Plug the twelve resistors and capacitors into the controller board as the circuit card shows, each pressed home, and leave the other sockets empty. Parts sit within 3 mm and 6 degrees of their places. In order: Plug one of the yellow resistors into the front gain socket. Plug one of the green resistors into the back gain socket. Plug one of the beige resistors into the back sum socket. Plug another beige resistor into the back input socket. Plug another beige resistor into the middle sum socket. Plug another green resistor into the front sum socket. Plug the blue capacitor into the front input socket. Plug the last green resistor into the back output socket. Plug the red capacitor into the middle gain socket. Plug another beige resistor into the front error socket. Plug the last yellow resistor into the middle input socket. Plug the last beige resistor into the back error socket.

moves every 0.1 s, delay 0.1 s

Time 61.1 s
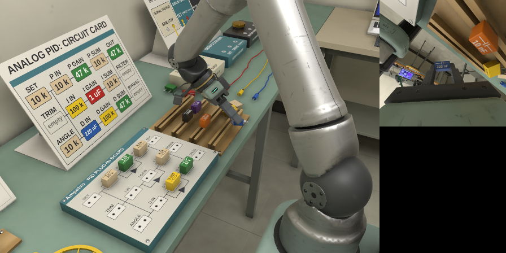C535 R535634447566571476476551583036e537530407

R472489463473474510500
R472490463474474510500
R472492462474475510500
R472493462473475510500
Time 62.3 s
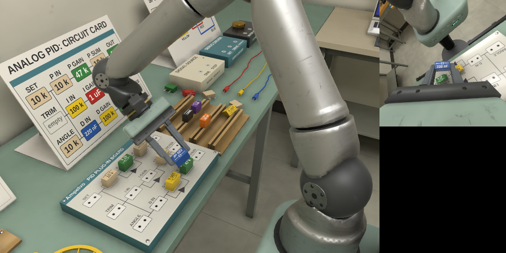C535 R497627396563571469432531433036e530532405

R477517468478478511500
R484519479485486508500
R492518489493494504500
R498513497498498501500
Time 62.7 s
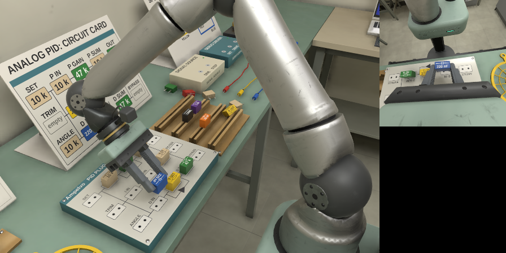C535 R488634384562571467452501412036e523539410

R499508500
R500504500500500501500
R500502500
R500501501500500500500
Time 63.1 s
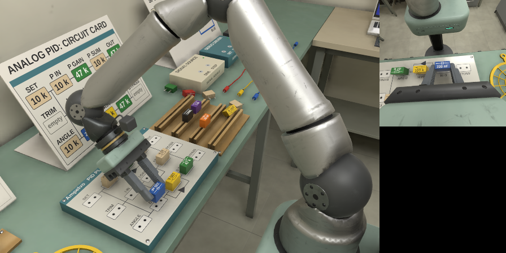C535 R488638384562571467453500412036e522540411

hold
hold
hold
R501501500
R502502500
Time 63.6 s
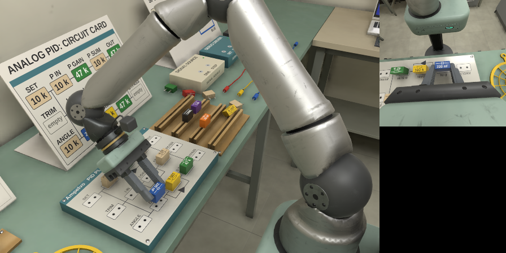C535 R488638384562571467453500412036e522541411

R502504500500500499500
R501505500
R500505500
R500506500
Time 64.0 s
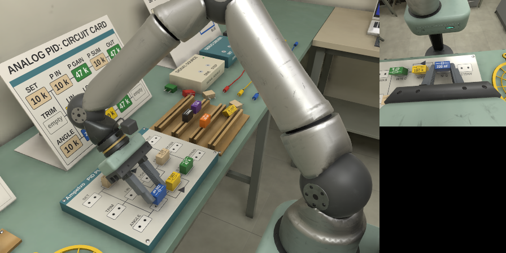C535 R488640384563570466453500412036e522542412

R501507500
R501507500
R501507500
R501507500
